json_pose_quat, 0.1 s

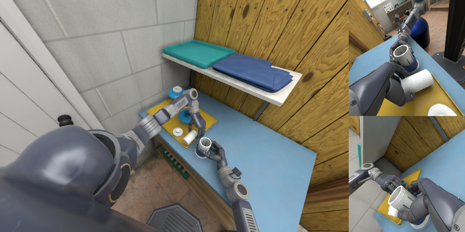R 466 72 72, 10 99 -9, 99 -10 0, 53, tips 16 12 124, 21 80 125, 4 81 125, -12 85 121, -27 80 109. L 520 166 57, -21 6 -97, 28 96 0, 42, tips 15 -19 124, 21 -75 125, 4 -75 126, -13 -67 121, -28 -69 109. Base. Camera 103 43 648, 59 37 -72, 53 -85 0
{"right": {"position": [0.466, 0.072, 0.072], "rotation": [0.452, -0.548, -0.494, -0.502], "gripper": 0.053, "thumb": [0.016, 0.012, 0.124], "index": [0.021, 0.080, 0.125], "middle": [0.004, 0.081, 0.125], "ring": [-0.012, 0.085, 0.121], "little": [-0.027, 0.080, 0.109]}, "left": {"position": [0.520, 0.166, 0.057], "rotation": [0.111, -0.138, -0.984, -0.017], "gripper": 0.042, "thumb": [0.015, -0.019, 0.124], "index": [0.021, -0.075, 0.125], "middle": [0.004, -0.075, 0.126], "ring": [-0.013, -0.067, 0.121], "little": [-0.028, -0.069, 0.109]}, "base": [0.000, 0.000, 0.000]}

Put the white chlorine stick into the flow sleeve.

{"right": {"position": [0.465, 0.072, 0.072], "gripper": 0.038, "thumb": [0.016, 0.051, 0.114], "index": [0.021, 0.061, 0.122], "middle": [0.005, 0.069, 0.123], "ring": [-0.012, 0.079, 0.121], "little": [-0.027, 0.077, 0.109]}, "left": {"position": [0.515, 0.167, 0.086], "rotation": [0.004, -0.148, -0.989, 0.001], "gripper": 0.027, "thumb": [0.017, -0.044, 0.117], "index": [0.020, -0.057, 0.121], "middle": [0.004, -0.064, 0.123]}}
